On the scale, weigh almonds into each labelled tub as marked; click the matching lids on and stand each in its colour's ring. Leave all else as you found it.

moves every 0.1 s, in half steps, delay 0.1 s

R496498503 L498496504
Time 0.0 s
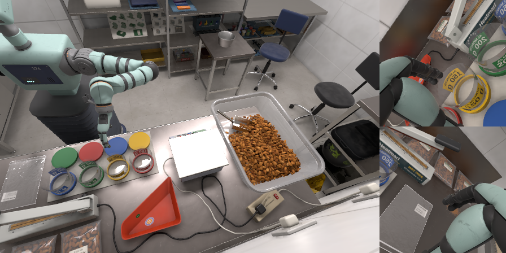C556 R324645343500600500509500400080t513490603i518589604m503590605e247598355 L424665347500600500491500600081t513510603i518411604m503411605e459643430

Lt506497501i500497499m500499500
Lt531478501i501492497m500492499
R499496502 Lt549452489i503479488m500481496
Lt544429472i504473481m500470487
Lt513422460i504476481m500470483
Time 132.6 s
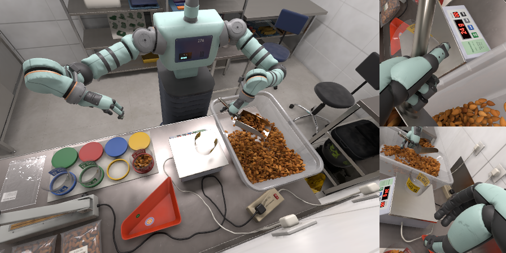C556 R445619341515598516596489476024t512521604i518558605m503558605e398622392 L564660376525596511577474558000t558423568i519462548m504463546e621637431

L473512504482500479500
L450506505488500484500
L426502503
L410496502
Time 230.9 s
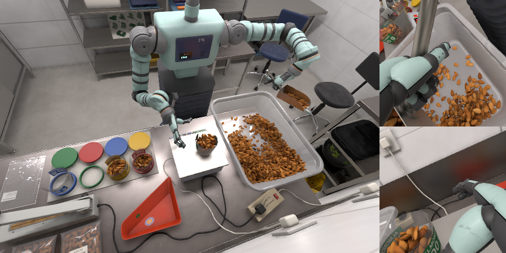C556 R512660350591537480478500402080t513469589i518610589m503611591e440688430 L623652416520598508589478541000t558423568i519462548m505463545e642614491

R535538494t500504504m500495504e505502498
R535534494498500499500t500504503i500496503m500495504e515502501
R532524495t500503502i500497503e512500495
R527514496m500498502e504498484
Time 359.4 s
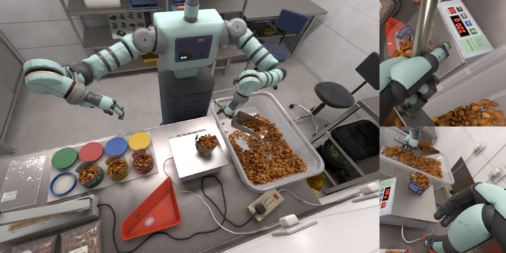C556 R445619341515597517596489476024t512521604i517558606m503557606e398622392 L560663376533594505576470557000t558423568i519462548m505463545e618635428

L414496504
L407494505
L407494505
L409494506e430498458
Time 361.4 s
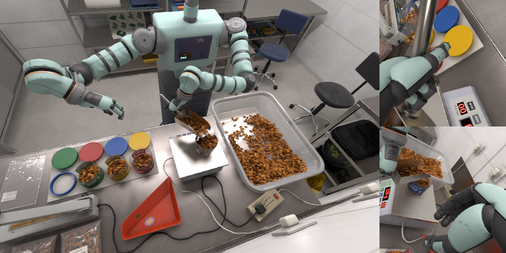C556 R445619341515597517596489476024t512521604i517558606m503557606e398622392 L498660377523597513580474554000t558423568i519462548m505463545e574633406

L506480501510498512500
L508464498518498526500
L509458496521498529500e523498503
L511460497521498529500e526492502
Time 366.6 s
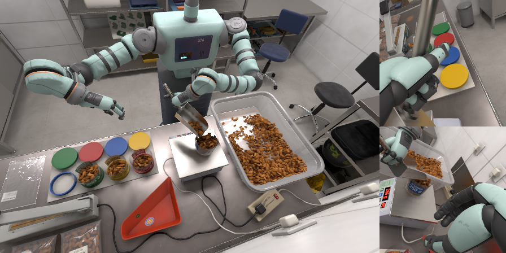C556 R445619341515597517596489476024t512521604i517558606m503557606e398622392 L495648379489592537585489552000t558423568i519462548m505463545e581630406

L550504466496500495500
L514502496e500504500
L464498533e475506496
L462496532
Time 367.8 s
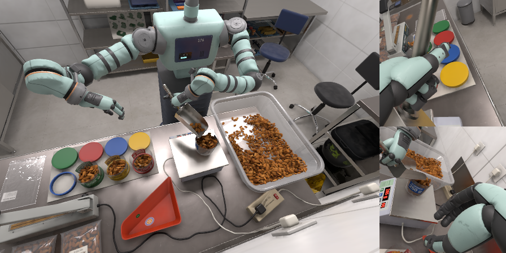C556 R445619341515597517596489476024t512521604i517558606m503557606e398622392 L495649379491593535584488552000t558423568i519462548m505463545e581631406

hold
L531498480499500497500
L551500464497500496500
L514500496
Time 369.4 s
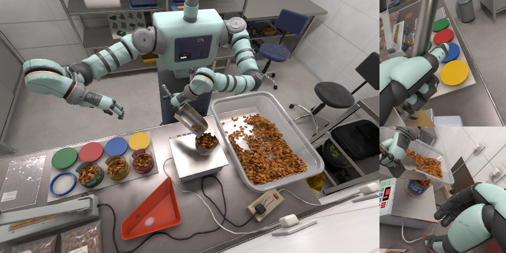C556 R445619341515597517596489476024t512521604i517558606m503557606e398622392 L495650379492593535584488552000t558423568i519462548m505463545e581630406

L512502495
L465498531e475506496
L465496531
L485496515
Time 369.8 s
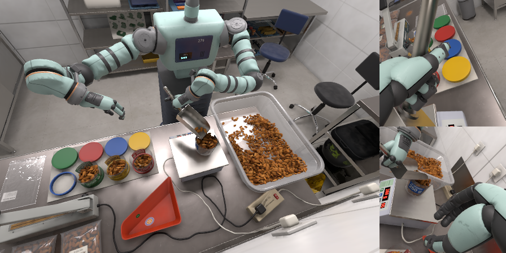C556 R446619341515597517596489476024t512521604i517558606m503557606e398622392 L497651378494594533584487553000t558423568i519462548m505463545e581631406

hold
hold
hold
hold
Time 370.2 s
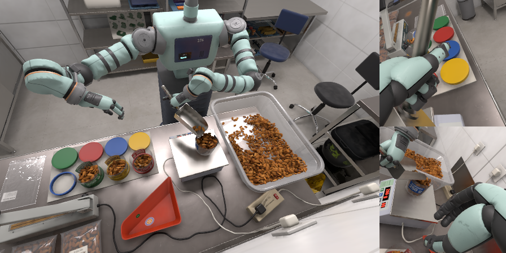C556 R445619341515597517596489476024t512521604i517558606m503557606e398622392 L495651379494594533584487553000t558423568i519462548m505463545e580631406

hold
L527496483
L547496466
L514496496
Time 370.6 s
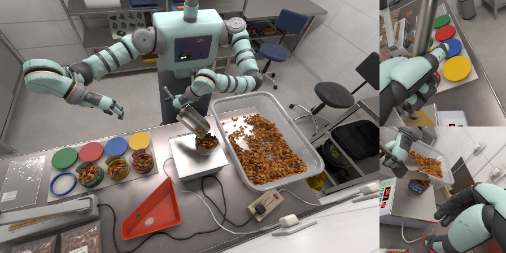C556 R445619341515597517596489476024t512521604i517558606m503557606e398622392 L498651376494594533584487553000t558423568i519462548m505463545e582631406

L468498530
L465496531
hold
hold
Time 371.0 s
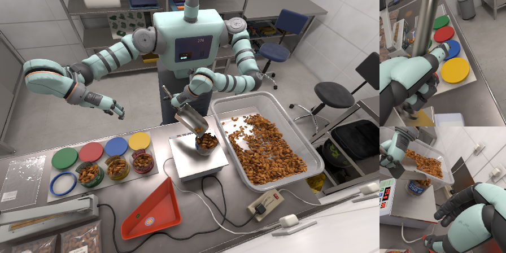C556 R445619341515597517596489476024t512521604i517558606m503557606e398622392 L495651379494594533584487553000t558423568i519462548m505463545e581630406

L504498502
hold
hold
hold
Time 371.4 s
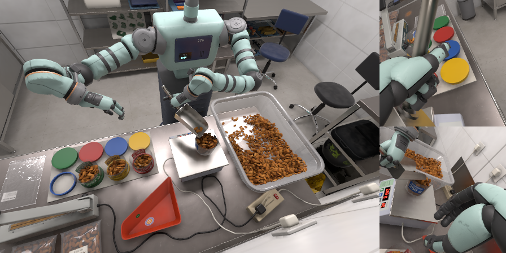C556 R445619341515597517596489476024t512521604i517558606m503557606e398622392 L495651379494594533584487553000t558423568i519462548m505463545e581630406

L504496500
L527498483497500496500
L544502469
L511500497
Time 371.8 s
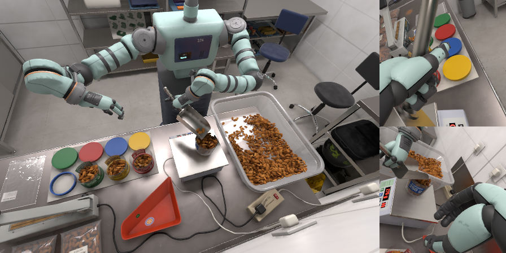C556 R445619341515597517596489476024t512521604i517558606m503557606e398622392 L498651376495594532584486553000t558423568i519462548m505463545e582630406

L468498530498500499500
L465496531
hold
hold
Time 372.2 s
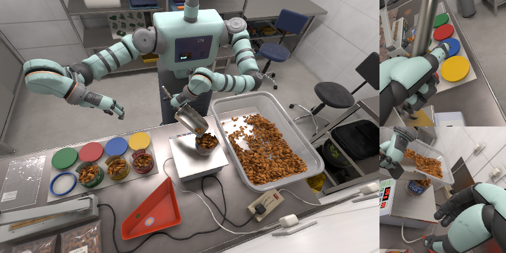C556 R445619341515597517596489476024t512521604i517558606m503557606e398622392 L495652379496595532584486553000t558423568i519462548m505463545e580630406

L504496502
hold
hold
hold
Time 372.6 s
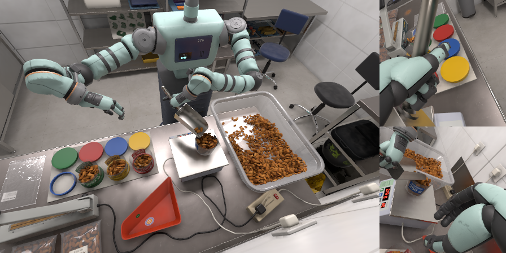C556 R445619341515597517596489476024t512521604i517558606m503557606e398622392 L495651379496595532584486553000t558423568i519462548m505463545e580630406

L528496481e509508505
L547496466
L514498496
L468496530
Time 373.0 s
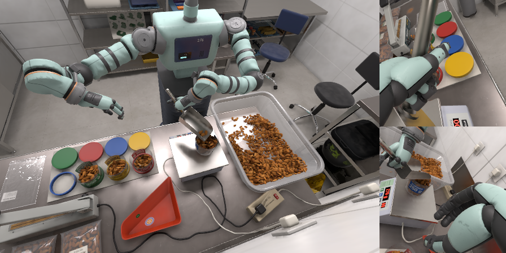C556 R445619341515597517596489476024t512521604i517558606m503557606e398622392 L500651375495595532584486553000t558423568i519462548m505463545e583631407

L465496531
L485496515
hold
L504496502
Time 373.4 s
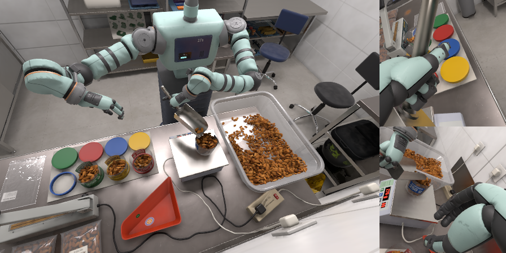C556 R445619341515597517596489476024t512521604i517558606m503557606e398622392 L494651380496595532584486553000t558423568i519462548m505463545e580630406

hold
hold
hold
L528496481
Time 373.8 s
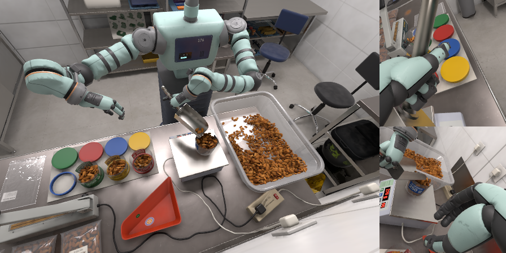C556 R445619341515597517596489476024t512521604i517558606m503557606e398622392 L495651379496595532584486553000t558423568i519462548m505463545e580630406

L547496466
L512498495
L468496530
L465496531
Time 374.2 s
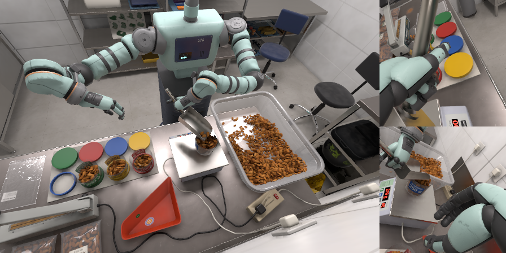C556 R445619341515597517596489476024t512521604i517558606m503557606e398622392 L499652376496595532584486553000t558423568i519462548m505463545e582630406

L485496515
hold
hold
hold
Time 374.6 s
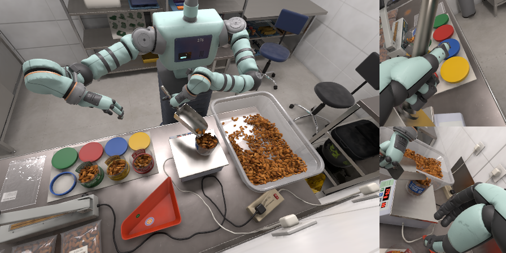C556 R445619341515597517596489476024t512521604i517558606m503557606e398622392 L494651379496595532584486553000t558423568i519462548m505463545e580630406

hold
hold
L532486478503500506500
L555478461506500510500
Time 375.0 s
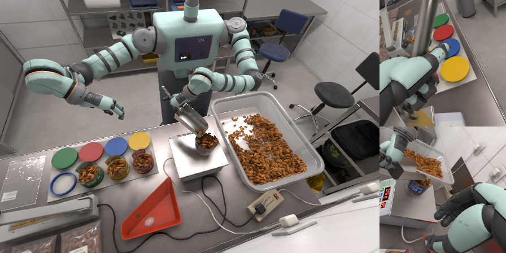C556 R445619341515597517596489476024t512521604i517558606m503557606e398622392 L495651379495594533584486553000t558423568i519462548m505463545e580630406

L517484493505500507500e504506502
L465492531
L462496534
L483496516
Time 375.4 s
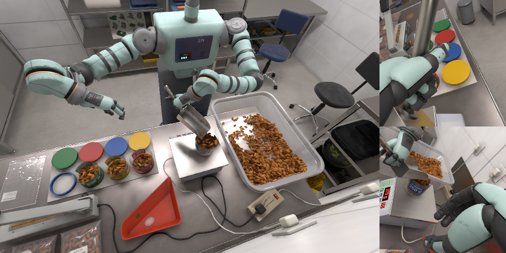C556 R446619341515597517596489476024t512521604i517558606m503557606e398622392 L496649378491593536584488552000t558423568i519462548m505463545e582631406

hold
hold
hold
hold
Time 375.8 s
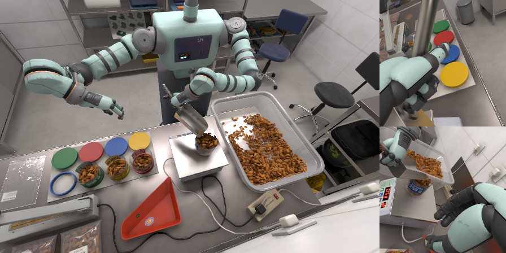C556 R445619341515597517596489476024t512521604i517558606m503557606e398622392 L495649379491593536584488552000t558423568i519462548m505463545e581631406

hold
Rt500499500i500501500m500501500 L499510506490500485500
L497526505478500473500
L497532505476500469500
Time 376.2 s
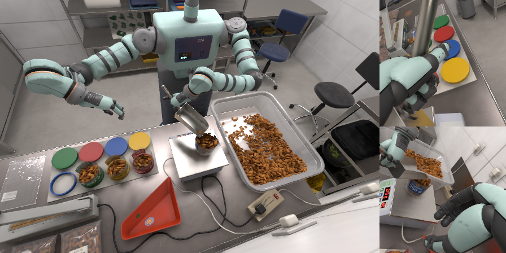C556 R445619341515597517596489476024t512521604i518558606m503558606e398622392 L495651379498595531583485553000t558423568i519462548m505463545e580630406

L499532506476500469500
L500532504476500469500
R509500505500502500500 L504528505477500472500
R541514513495512497500 L528516508482496479500
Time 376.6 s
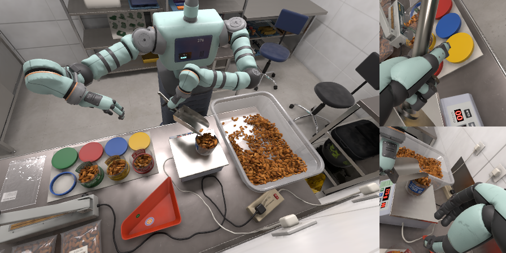C556 R445619341515597517596489476025t512520604i518559606m503558606e398622392 L495659379520597514579476557000t558423568i519462548m505463545e576625404

R573528521489524494500 L554502509490492488500e534498504
R588534527486528492500e520582506 L572492509496488495500e556500510
R592536527486530492500e529582504 L583486510498486499500
R591536526486530492500e531574505 L586486509500486500500
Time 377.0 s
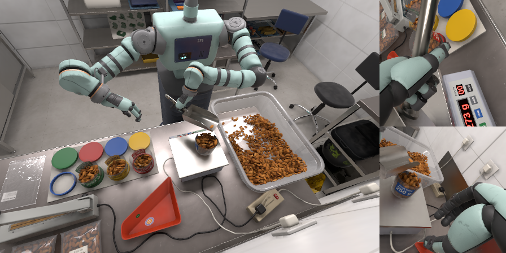C556 R461626344521598505590483461025t512520604i518559606m503558606e401634393 L507660380527596509572474564000t558423568i519462548m505463545e583623405

R587536524486528492500e536568505 L584486509503486499500
R587538524486528492500e541564504 L582486508503486499500
R587538524486530492500e546560502 L584486509500486500500
R589538525486530492500e555558500 L582488512502486501500
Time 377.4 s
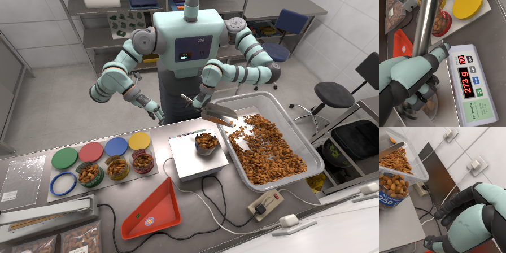C556 R481635349525596490578474444025t512520604i518559606m503558606e408649394 L526658381526596512565474571000t558423568i519462548m505463545e599621410

R591536526486528492500e564556500 L580490516503486504500
R589536525485528494500e574556501 L576492520502486508500
R589536525485530494500e583556506 L570496526503484511500
R590536523486530492500e589556511 L564502532506484514500
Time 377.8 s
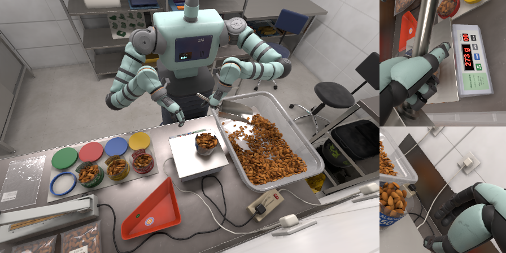C556 R500644353526593474563463431025t512520604i518559606m503558606e422662394 L542657385519597516559476577000t558423568i519462548m505463545e614621420

R588536522486528492500e594554519 L563506536507484517500
R587538524485530494500e593548525 L562508537506484519500
R581534523485528494500 L559508538505486521500
R551518516491516495500 L552510535506486519500
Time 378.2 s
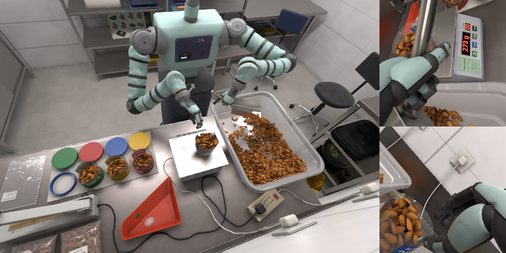C556 R520652358524588459544453424025t512520604i518559606m503558606e442673398 L556659393503598521552481583000t558423568i519462548m505463545e628625436

R515504506496506498500 L545516531507488517500
R496498500 L534524525505490516500
L525532520502492513500
L518542514502494508500
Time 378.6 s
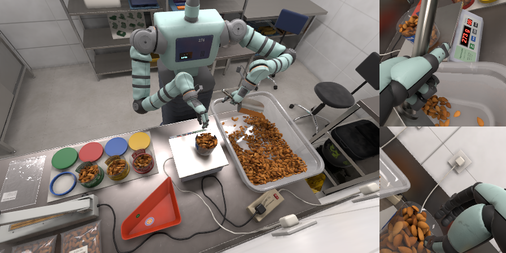C556 R524654359523587456540450423025t512520604i518559606m503558606e449676401 L565664399487596524547484587000t558423568i519462548m505463545e636629454

L510550510503496506500
L503556506
L498558504501498503500
L495560502e487550516
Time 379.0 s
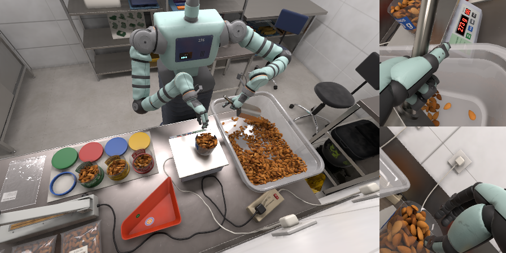C556 R524654359523587456540450423025t512520604i518559606m503558606e448676401 L567676401482595526546485588000t558423568i519462548m505463545e637636462

L493560501499500502500
L495560502498500504500
L496558503
L498550504500500500500
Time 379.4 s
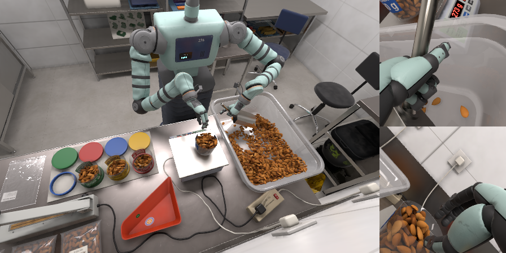C556 R524654358523587456540450423025t512520604i518559606m503558606e448676401 L566688401480595526546486588000t558423568i519462548m505463545e634646466

L502542501
L505534498499500497500
L509526500498500495500
L511520501498500492500
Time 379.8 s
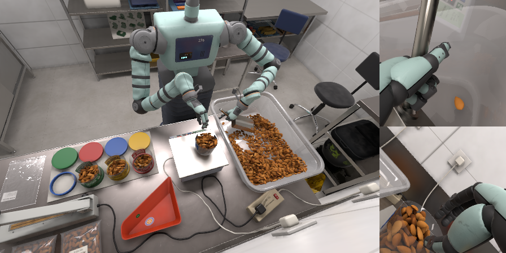C556 R524654359523587456540450423025t512520604i518559606m503558606e448676401 L567699400480594526546486588000t558423568i519462548m505463545e631651468

L514514499498500492500
L519512499499500493500
L522510498499500493500
L522510498498500492500
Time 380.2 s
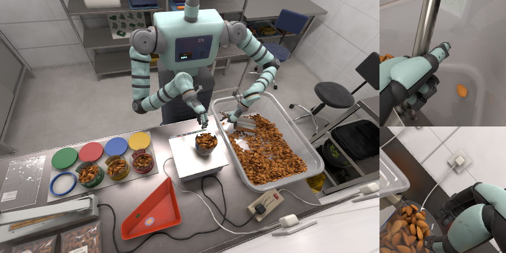C556 R524654359523587456540450423025t512520604i518559606m503558606e448676401 L571703400485596525545484588000t558423568i519462548m505463544e631652469

L519508499499500493500
L511504501
hold
hold
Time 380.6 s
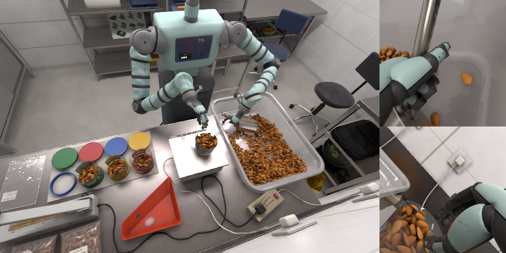C556 R524654358523587456540450423025t512520604i518559606m503558606e448676401 L575705400490596524545482588000t558423568i519462548m505463544e632651469

hold
hold
hold
R497496501 L496496500500498500500
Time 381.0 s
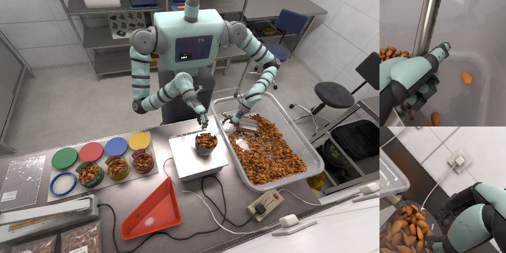C556 R524654358523587456540450423025t512520604i518559606m503558606e448676401 L575705400490596524545482588000t558423568i519462548m505463544e632651469

hold
hold
hold
hold
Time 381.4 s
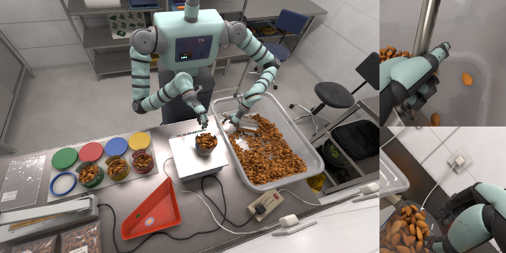C556 R524654358523587456540450423025t512520604i518559606m503558606e448676401 L575705399490596524544482588000t558423568i519462548m505463544e631652469

hold
hold
hold
hold
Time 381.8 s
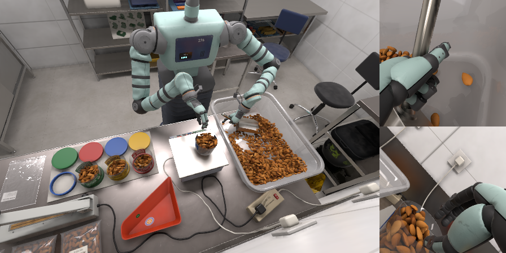C556 R524654358523587456540450423025t512520604i518559606m503558606e448676401 L575705399490596524544482588000t558423568i519462548m505463544e631652469

hold
hold
hold
hold
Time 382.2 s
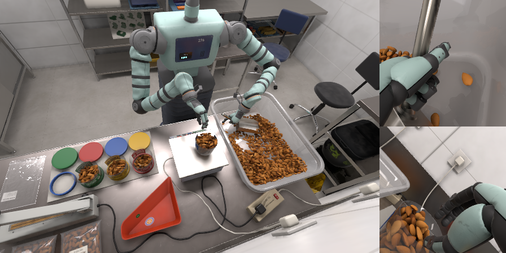C556 R524654358523587456540450423025t512520604i518559606m503558606e448676401 L575705399490596524544482588000t558423568i519462548m505463544e631652469

hold
hold
hold
hold
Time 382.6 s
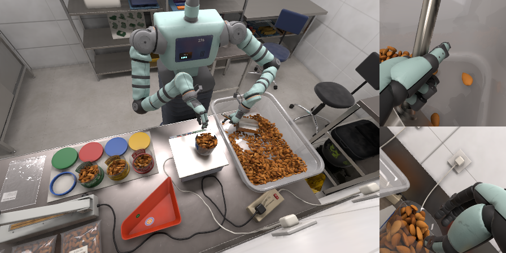C556 R524654358523587456540450423025t512520604i518559606m503558606e448676401 L575705399490596524544482588000t558423568i519462548m505463544e631652469

hold
hold
hold
R495520502 Lt495496499i500499499m500499499
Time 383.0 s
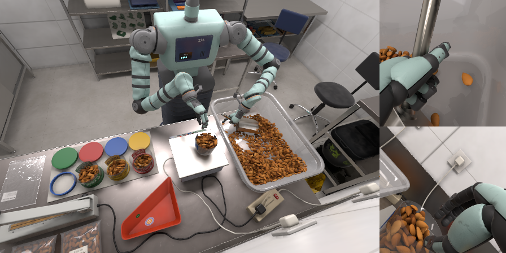C556 R524654358523587456540450423025t512520604i518559606m503558606e448676401 L575705399490596524544482588000t558423568i519462548m505463544e631652469

R495542502 Li499500513m500501514
R495550502 Li499487532m499491536
R494546503e463500510 Lt495496499i500474536m499468547
R496526503e476498503 Li501470528m499459538
